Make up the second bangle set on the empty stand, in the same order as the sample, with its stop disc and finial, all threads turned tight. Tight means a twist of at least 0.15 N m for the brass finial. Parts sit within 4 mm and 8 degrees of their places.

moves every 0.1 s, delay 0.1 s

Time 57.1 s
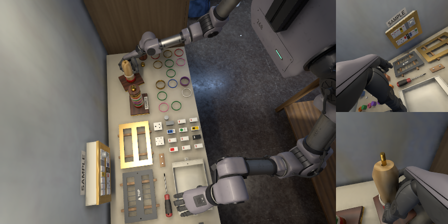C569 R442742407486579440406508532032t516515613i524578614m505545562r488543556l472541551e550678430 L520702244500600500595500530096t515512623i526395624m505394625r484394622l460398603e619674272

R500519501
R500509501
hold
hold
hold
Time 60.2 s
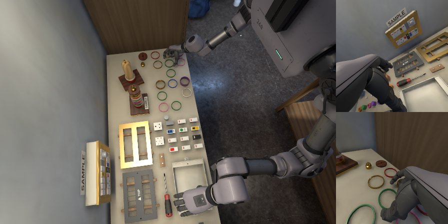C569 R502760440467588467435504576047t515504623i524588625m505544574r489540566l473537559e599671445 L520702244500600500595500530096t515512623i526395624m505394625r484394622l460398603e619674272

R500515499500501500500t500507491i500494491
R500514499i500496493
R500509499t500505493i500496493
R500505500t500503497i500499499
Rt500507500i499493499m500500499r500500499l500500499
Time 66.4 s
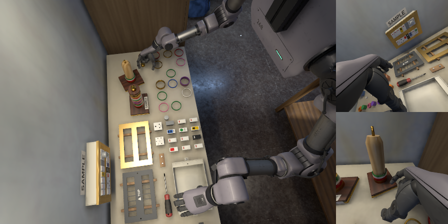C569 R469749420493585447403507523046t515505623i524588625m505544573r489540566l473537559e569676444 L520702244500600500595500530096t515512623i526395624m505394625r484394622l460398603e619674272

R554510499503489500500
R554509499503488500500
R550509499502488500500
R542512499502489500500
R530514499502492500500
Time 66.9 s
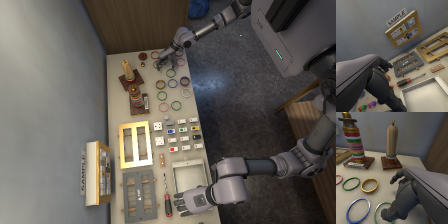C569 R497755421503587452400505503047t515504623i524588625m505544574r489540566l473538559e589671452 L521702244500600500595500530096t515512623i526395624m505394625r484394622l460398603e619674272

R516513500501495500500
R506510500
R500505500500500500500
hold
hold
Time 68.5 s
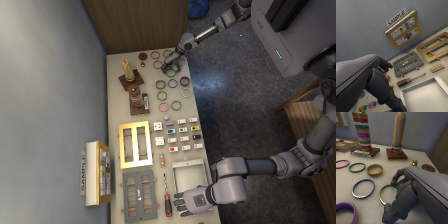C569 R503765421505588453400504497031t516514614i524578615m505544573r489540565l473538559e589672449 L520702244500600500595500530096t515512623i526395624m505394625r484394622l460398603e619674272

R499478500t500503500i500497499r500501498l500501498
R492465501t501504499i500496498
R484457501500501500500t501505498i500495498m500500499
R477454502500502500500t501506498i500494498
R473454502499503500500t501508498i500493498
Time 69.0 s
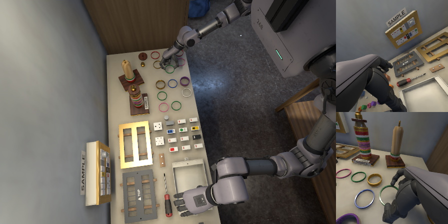C569 R500751421505588453400505498031t515515614i524578615m505544570r489541561l473538556e592668455 L520702244500600500595500530096t515512623i526395624m505394625r484394622l460398603e619674272

R469454501499504500500i500492497m500500499r500500499
R468456500499504500500t501509498i499491497l500500499
R466457498499504500500t501510498i499490497m500500499
R465459497500505500500t501511497m500500499r500500499
R462461495500506500500t501512497i499489496m500500499l500500499
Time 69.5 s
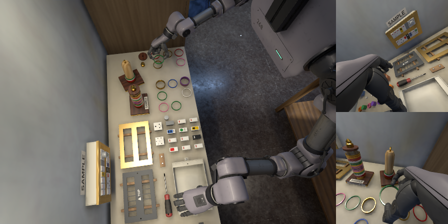C569 R484727421502588452400505504031t515515614i524578614m505544568r489541561l473538555e584663465 L520702244500600500595500530096t515512623i526395624m505394625r484394622l460398603e619674272

R461464494499506501500t502513497i499488496m500500499r500501499
R457468491499507501500t502514497i499487496m500500498r500501499l500501499
R455474489499509500500i499486496r500501499l500501499
R452482484499510500500t502515496i499485495m500501498r500500499l500501499
R453490483499510500500t503516496i499484495r500500498l500500499
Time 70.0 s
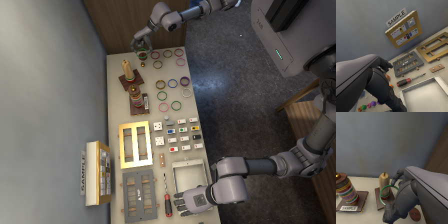C569 R464710417497587452401505516031t515515613i524578614m505544566r488542559l473539554e567668459 L520702244500600500595500530096t515512623i526395624m505394625r484394622l460398603e619674272

R461497483499509500500
R470501486500508500500t503518496i499483494m500500499l500500499
R481503490500506500500
R488503494500504501500t502519495i498482494m500500498r500501499l500501499
hold
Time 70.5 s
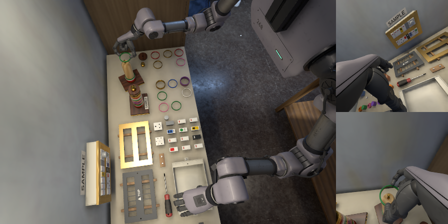C569 R443706407489586451405506532031t515515613i524578614m505545564r488542557l472539552e552677437 L520702244500600500595500530096t515512623i526395624m505394625r484394622l460398603e619674272

hold
hold
R500500500
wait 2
R500509501497500500500
R500519502493500500500
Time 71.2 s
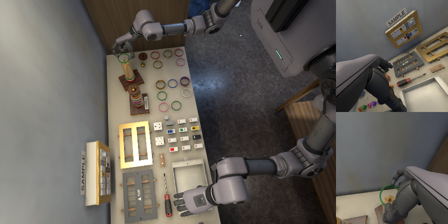C569 R442707407487586451406505534031t515515613i524578614m505545563r488543556l472540551e552677435 L520702244500600500595500530096t515512623i526395624m505394625r484394622l460398603e619674272

R501527502493500499500
R500530501495500500500
R500533499497500500500
R501536500t504518495l500500499
R500542500
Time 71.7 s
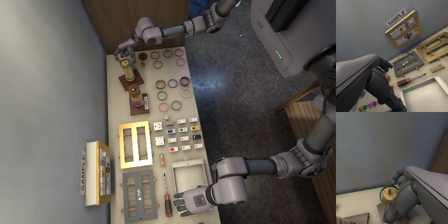C569 R442721407488581443406509533031t515515613i524578614m505545563r488543556l472540551e552677435 L520702244500600500595500530096t515512623i526395624m505394625r484394622l460398603e619674272

R500546500
R500541500
R500534500
R500525500
R500517500
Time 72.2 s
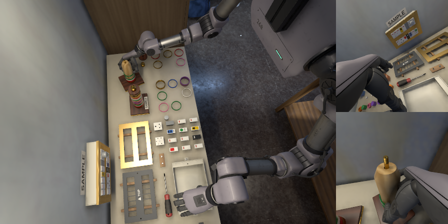C569 R441742407488581443406509532032t516515613i524578614m505545563r488543556l472540551e549678428 L520702244500600500595500530096t515512623i526395624m505394625r484394622l460398603e619674272

R500508500
hold
hold
R501499500t502514497i499487496
R500497500t501505499i500495499
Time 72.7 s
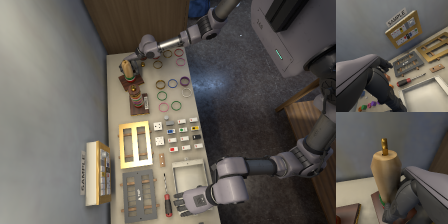C569 R442747407488581443406509533032t516515613i524578614m505545563r488543556l472540551e547678427 L520702244500600500595500530096t515512623i526395624m505394625r484394622l460398603e619674272

R500496501t500500501i500500501
R501494503t500499501i500501501
R503494512t500498502i500501502
R507495522t500498503i500502503
R514497532501503500500t499495506i500505506m500499504r500499504l500499503
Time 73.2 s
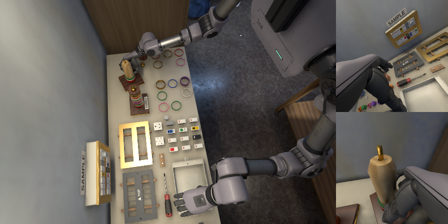C569 R442744410488581443406509533034t516513615i524579616m505545563r488543556l472540551e549678429 L520702244500600500595500530096t515512623i526395624m505394625r484394622l460398603e619674272

R522499536501507499500t499492508i500505507m500498507r500498506l500499504
R531503533501513499500i501506506m500498507r500498507l500499504
R537506527502517499500i500504503m500500506r500499505l500499505
R540509523502519499500m500501505r500499503
R539509523502519499500t500499500r500500502l500499504
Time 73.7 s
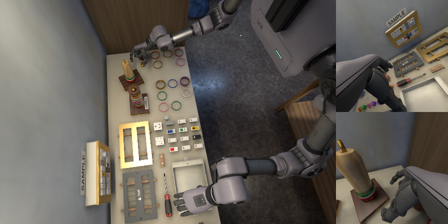C569 R456745428478583449415509552045t515505623i524588625m505543572r489541564l473539557e563677441 L520702244500600500595500530096t515512623i526395624m505394625r484394622l460398603e619674272

R538509523502519499500r500500501
R538509522502518499500r500500501
R539509522502518499500
R539509523502519499500
R538508523502519499500
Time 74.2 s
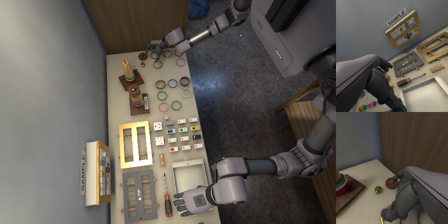C569 R476750441465586463437508577046t515504623i524588625m505544574r489540566l473538560e582675445 L520702244500600500595500530096t515512623i526395624m505394625r484394622l460398603e619674272

R538508523502519499500
R538508523502519499500
R537509522502519498500
R530512518502516499500
R521514513502511499500
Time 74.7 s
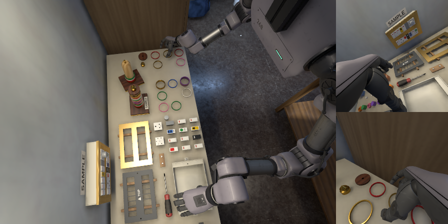C569 R495754455457588480467506594046t515504623i524588625m505544574r489540566l473538560e594671447 L520702244500600500595500530096t515512623i526395624m505394625r484394622l460398603e619674272

R512513507501506499500
R505511503
R501506501
hold
hold
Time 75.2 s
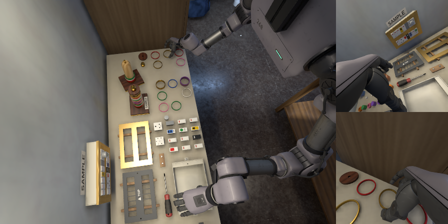C569 R499760458456588484475505597046t515504623i524588625m505544574r489540566l473538560e594672445 L520702244500600500595500530096t515512623i526395624m505394625r484394622l460398603e619674272

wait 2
R500509499t501503495i500497495
R500516499t501507491i500493491
R500515498i500496493
R500509500t500504493i500496493
R500504500t500503496i500498497
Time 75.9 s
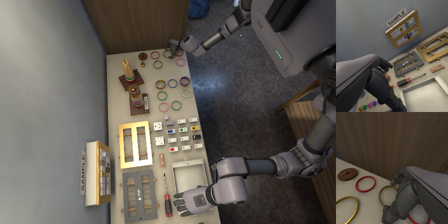C569 R499764458456588484475505597037t516511616i524582617m505544574r489540566l473538560e592674443 L520702244500600500595500530096t515512623i526395624m505394625r484394622l460398603e619674272

R499501500t500509500i499491499m500500499r500500499l500500499
R500499500t500510501i499490500m500500497r500500497l500500497
R500496500t500505501i500495499
R501489500t500503499m500500497r500500498
R499479499t500504498
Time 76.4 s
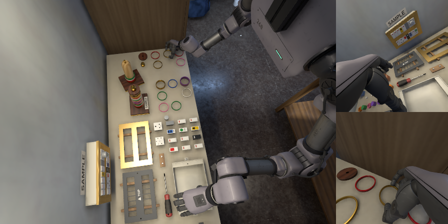C569 R499765458456588484475505597031t515515614i524578615m505544571r489540564l473538557e592674443 L520702244500600500595500530096t515512623i526395624m505394625r484394622l460398603e619674272

R494468496500497500500t501505498i500496498r500501499
R488462492500492500500t501506499i500495499l500501499
R482459487500488501500t501506499i500493498m500500499r500500499
R477457482499485501500t501507499r500500499l500500499
R474457480499484501500t501508499i500492498m500500498r500500498l500500499
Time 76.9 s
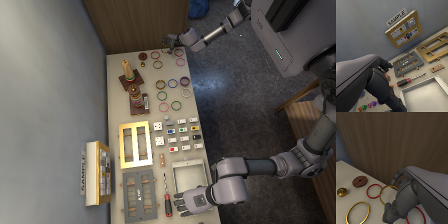C569 R495748454458588480465505593031t515515613i524578614m505544570r489541562l473539556e597669450 L520702244500600500595500530096t515512623i526395624m505394625r484394622l460398603e619674272

R471457479499483500500t501509498i499491497l500500499
R470459478500483500500t501510498i499490497m500500498l500501498
R470461477500483501500i499489497r500501499
R468462475499483501500t501511498m500501498r500501498
R466465474499483501500t502512497i499488496l500500499
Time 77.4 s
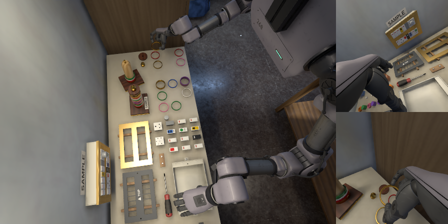C569 R481726441465588467438505579031t515515613i524578613m505544567r488541560l473539554e591666457 L520702244500600500595500530096t515512623i526395624m505394625r484394622l460398603e619674272

R464468473499483501500t502513497i499487496r500500498
R462471471500483500500
R461476470500484500500t502515497i499485496m500500498r500501499l500501499
R459481467499484500500
R458488467499485500500
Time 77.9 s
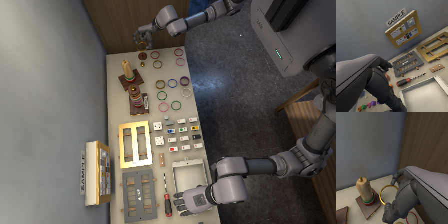C569 R465710427475587458419505558032t515515613i524578613m505545565r488542557l472539553e574671455 L520702244500600500595500530096t515512623i526395624m505394625r484394622l460398603e619674272

R458494468500486501500
R465499473500489501500t503516496i499484494m500500499r500500499l500500499
R474502478500492500500
R483502486500495500500
R490502492
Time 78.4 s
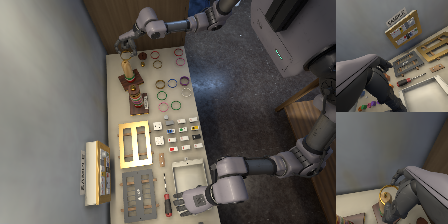C569 R444706409487587452407506536032t515515613i524578614m505545563r488543556l472540551e554677438 L520702244500600500595500530096t515512623i526395624m505394625r484394622l460398603e619674272

R496501497
hold
hold
hold
hold
R500509502497500500500
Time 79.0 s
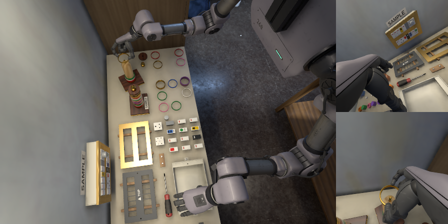C569 R442707406487587451406505534032t515515613i524578614m505545563r488543556l472540551e551677435 L520702244500600500595500530096t515512623i526395624m505394625r484394622l460398603e619674272

R500519502493500500500
R501526502493500500500
R501530501495500500500
R501532501497500500500
R500535501
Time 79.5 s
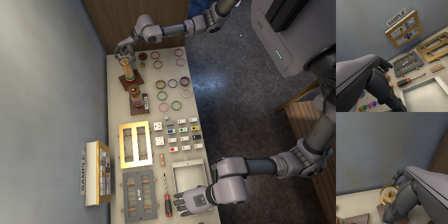C569 R442717407488582444406509533032t515515613i524578614m505545563r488543556l472540551e553677436 L520702244500600500595500530096t515512623i526395624m505394625r484394622l460398603e619674272

R500540500
R500545500
R500541500
R500533500
R500524500
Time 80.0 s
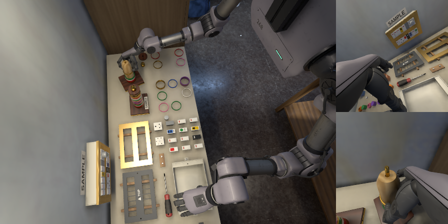C569 R442736407488581443406509533032t515515613i524578614m505545563r488543556l472540551e550678430 L520702244500600500595500530096t515512623i526395624m505394625r484394622l460398603e619674272

R500516500
R501508500
R500502500
hold
R500500500
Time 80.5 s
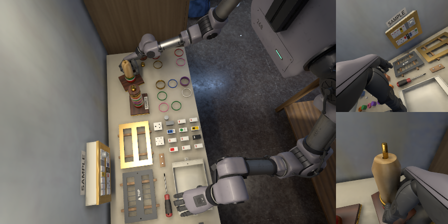C569 R442745407488581443406509533032t515515613i524578614m505545563r488543556l472540551e548678427 L520702244500600500595500530096t515512623i526395624m505394625r484394622l460398603e619674272

Rt502512498i499488497
R500498500t501504499i500496499
R500497500t500500501i500500501
R500496501t500499501i500501501
R501495504t500498502i500501502
R503494512t500498503i500502503m500500501
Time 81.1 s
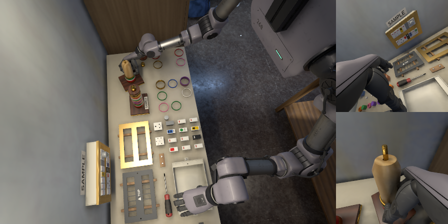C569 R442744407488581443406509533032t516514613i524578614m505545563r488543556l472540551e549678428 L520702244500600500595500530096t515512623i526395624m505394625r484394622l460398603e619674272

R507496521t500494507i501506507m500499505r500498504l500499504
R517497529500502500500t500493508i501508508m500500506r500499505
R528499532501505500500t500494506m500500506r500499505l500499505
R541504526502508499500m500500506r500499505l500499504
R549508517502510499500t500498501m500499505r500499505l500499504
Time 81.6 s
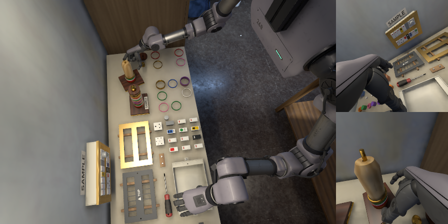C569 R448742419486582444407509536045t515506623i524588624m505544569r488541561l473539555e556677438 L520702244500600500595500530096t515512623i526395624m505394625r484394622l460398603e619674272

R552509512502511500500t500499500
R554510512502511500500
R553510512502511499500
R552510512502511499500i500501500
R551509512502511499500
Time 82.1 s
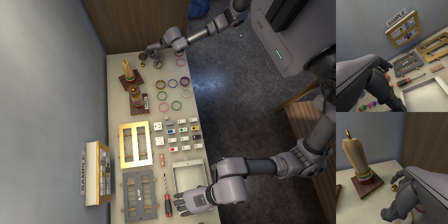C569 R475747429477585452416508554046t515505623i524588624m505543574r489540566l473538559e583675445 L520702244500600500595500530096t515512623i526395624m505394625r484394622l460398603e619674272

R552510512502511499500
R552510512502511499500
R553510512502511499500
R552510512502511500500
R549510511502510500500
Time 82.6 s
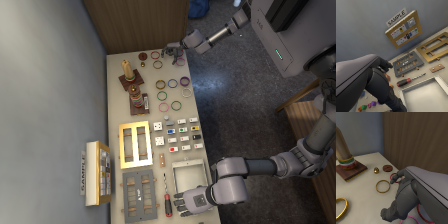C569 R499751436470587460428507569046t515505623i524589624m505543574r489540566l473538559e603668447 L520702244500600500595500530096t515512623i526395624m505394625r484394622l460398603e619674272

R540512509501508499500
R527513507501506500500
R514513504501504500500
R505511502
R500506500
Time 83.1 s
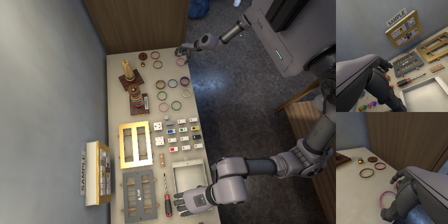C569 R520758442465588469440504580046t515505623i524589624m505543574r489540566l473538559e612663448 L521702244500600500595500530096t515512623i526395624m505394625r484394622l460398603e619674272

hold
hold
hold
hold
R500508499t500503495i500496495
R501516498t500506491i500495493
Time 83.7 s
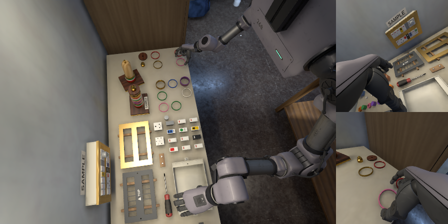C569 R520760442465588469440504580046t515505623i524589624m505543574r489540566l473538559e611663448 L520702244500600500595500530096t515512623i526395624m505394625r484394622l460398603e619674272

R500515498t500506491i500495493
R500509500t500504493i500496493
R500504501t500504495i500496495
R500502500t500506500i500495500m500500499r500500499l500500499
R500499500t500505501m500500498r500500498
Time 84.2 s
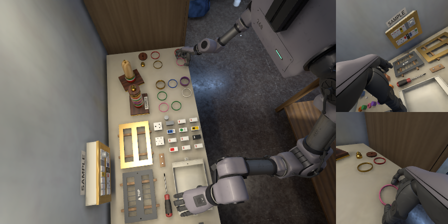C569 R521766442465588469440504580034t516512612i524581613m505543574r489540566l473538559e608666447 L520702244500600500595500530096t515512623i526395624m505394625r484394622l460398603e619674272

R500496500t500505499i500495499l500500498
R500488499i500495497m500500498r500500498
R498478499t500504498
R488468496500498500500t501505499i500495499m500500498l500500499
R475462491500495500500t501506499i500494499r500500498l500500498
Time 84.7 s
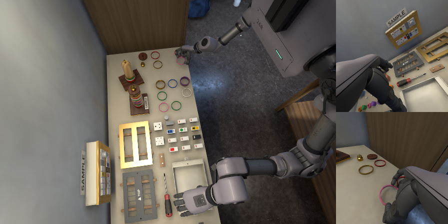C569 R520762442465588469440505580031t515514611i524579613m505543571r489540563l473538557e611664448 L520702244500600500595500530096t515512623i526395624m505394625r484394622l460398603e619674272

R465463486499494501500t501507499m500500498
R461465484499493501500i500492498m500501498r500501498l500501498
R459466484500492500500t501508499m500501498r500501498
R459467485501492500500t501509498i499491497m500500498r500501498l500501498
R458468484500492500500t501510498i499490497m500500497r500501498
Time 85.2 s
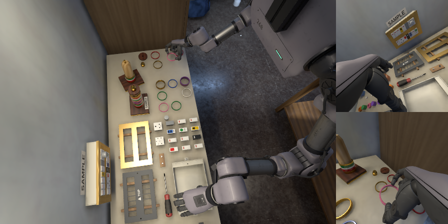C569 R503741434469588464431505572032t515515611i524579613m505544568r488541560l473539555e608665448 L520702244500600500595500530096t515512623i526395624m505394625r484394622l460398603e619674272

R458469484500492500500t501511498i499489497r500501498l500500498
R458469484500492500500m500501498
R457468484500492501500
R457469484500492501500t502512498i499488497m500501498r500500498l500501499
R456470483500491500500m500500498
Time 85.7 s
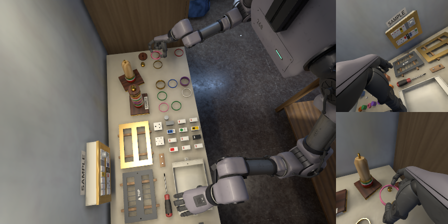C569 R483725425474588459422505562032t515515611i524579613m505545565r488542558l473539552e593672447 L520702244500600500595500530096t515512623i526395624m505394625r484394622l460398603e619674272

R454471483499491500500l500501499
R455474483499491500500
R453477482500490500500
R453481482500489501500
R459489484499490501500
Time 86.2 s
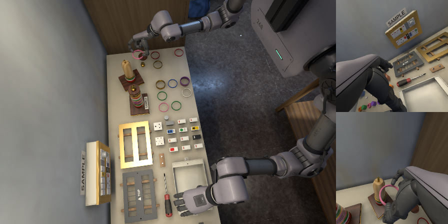C569 R457709414482587454412506546032t515515611i524579613m505545563r488542556l472540551e568677442 L520702244500600500595500530096t515512623i526395624m505394625r484394622l460398603e619674272

R468497488499492500500
R478501492500495500500
R487502495500497501500
R495502498
hold
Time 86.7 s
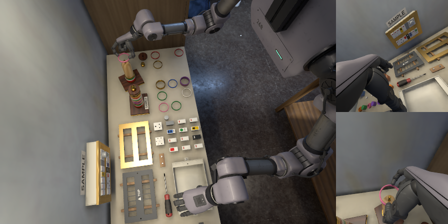C569 R442707407487586451406505534032t515515611i524579613m505545563r488542556l472540551e552677435 L520702244500600500595500530096t515512623i526395624m505394625r484394622l460398603e619674272

hold
hold
hold
R500509501498500500500
R501518502496500501500
R501525502495500501500
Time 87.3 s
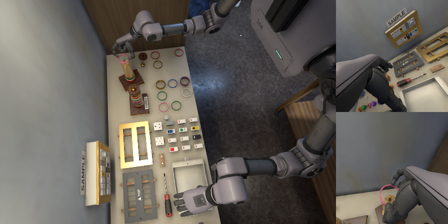C569 R441709407487585450406506534032t515515611i524579613m505545563r488542556l472540551e552677435 L520702244500600500595500530096t515512623i526395624m505394625r484394622l460398603e619674272

R501528501496500501500
R500530500
R501533500499500500500
R500538500
R500541500
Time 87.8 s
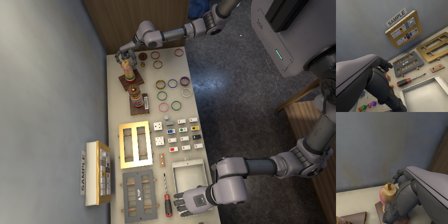C569 R442725407487583445406507533032t515515611i524579613m505545563r488542556l472540551e553678434 L520702244500600500595500530096t515512623i526395624m505394625r484394622l460398603e619674272

R501539500
R500531500
R500523500
R500516500
R500507500
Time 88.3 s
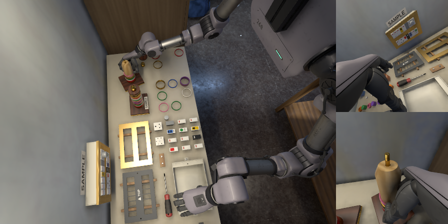C569 R442742407487583445406507533032t515515612i524579613m505545563r488542556l472540551e550678428 L520702244500600500595500530096t515512623i526395624m505394625r484394622l460398603e619674272

hold
hold
R500499500t501509498i499490497
R500497500t501503499i500497499
R500495501t500500501i500500501
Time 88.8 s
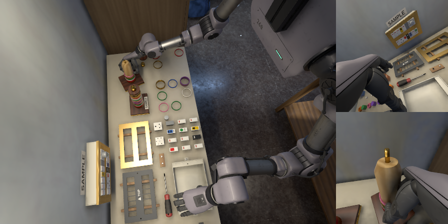C569 R442743407487583445406507533032t515515612i524579613m505545563r488542556l472540551e550678428 L520702244500600500595500530096t515512623i526395624m505394625r484394622l460398603e619674272

R501495503t500499502i500501502
R503495512t500498502
R507495520t500496504i500504504m500499503r500499503l500499502
R520495524501503500500t500492508i501507508m500499506r500499505l500499504
R535496521502505499500t500492510i500505509m500500506r500499505l500499504
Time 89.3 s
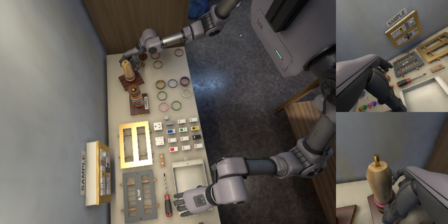C569 R444740413486583446406506534037t515511615i524582618m505544565r488542558l472540552e552678432 L520702244500600500595500530096t515512623i526395624m505394625r484394622l460398603e619674272

R547499508502508499500i500505506m500500506r500499505l500499505
R551501495502509500500i500503503m500500505r500499505
R554503487502510500500m500500504l500499503
R555504486502510499500t500498500l500499502
R556506487502509499500m500500501r500500501
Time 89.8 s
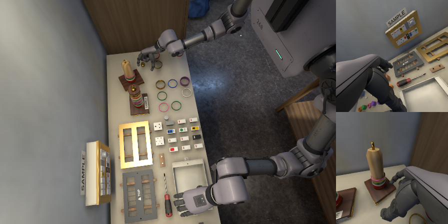C569 R469740415479585452413505548047t515505624i524590626m505544573r489540565l473538558e577679437 L520702244500600500595500530096t515512623i526395624m505394625r484394622l460398603e619674272

R554508487502508500500
R554509487502507499500
R555510487501507499500
R552512488501506500500
R554514488501506500500
